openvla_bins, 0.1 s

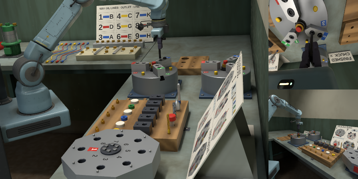R 119 -200 1745, 10 93 34, 25 -36 90, 7. Base. Camera 622, -9 -93 -35

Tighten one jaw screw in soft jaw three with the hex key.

127 128 129 124 88 113 0 128 128 128
